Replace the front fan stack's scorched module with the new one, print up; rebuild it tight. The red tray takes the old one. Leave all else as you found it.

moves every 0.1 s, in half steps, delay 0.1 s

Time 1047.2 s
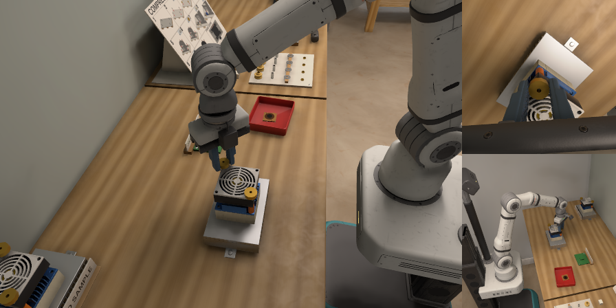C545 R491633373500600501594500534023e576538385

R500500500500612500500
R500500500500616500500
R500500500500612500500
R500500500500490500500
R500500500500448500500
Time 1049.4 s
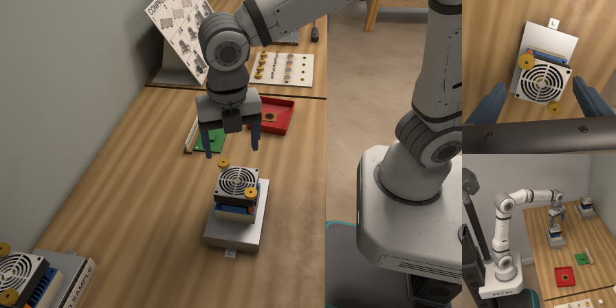C545 R499618368500600501594499533092e588535386

R548466465500410500500
R541472470500422500500
R531478478500440498500
R517488487500464498500
hold
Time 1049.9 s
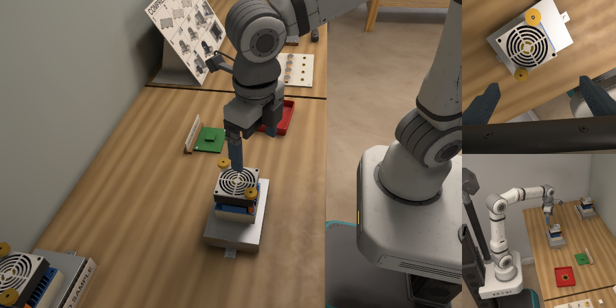C545 R509611360500600501555499584100e596533387

hold
R500500502498500500500
hold
hold
hold
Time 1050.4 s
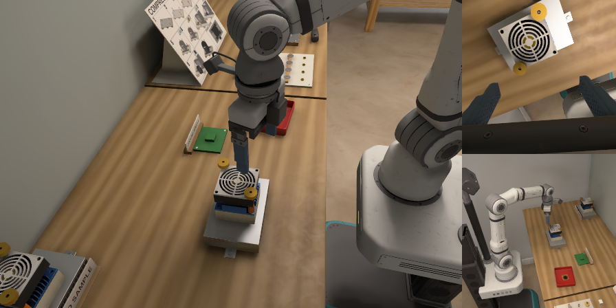C545 R509611360500600501552499586100e596533387

hold
hold
hold
hold
hold
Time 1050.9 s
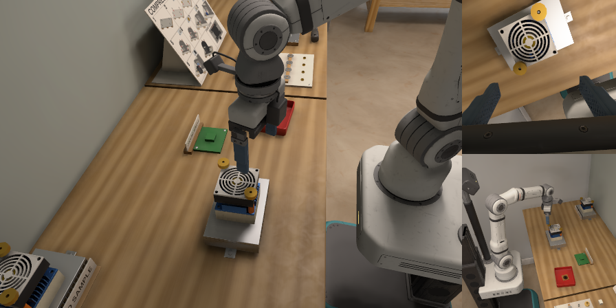C545 R509611360500600501552499586100e596533387

hold
hold
hold
hold
hold
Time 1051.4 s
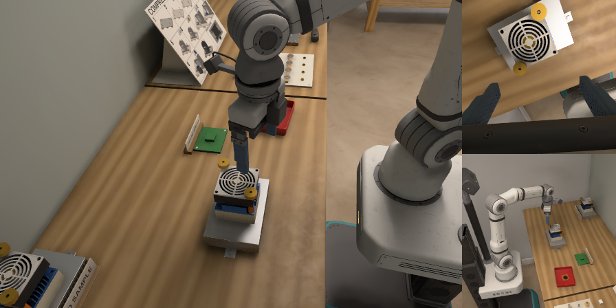C545 R509611360500600501552499586100e596533387

done
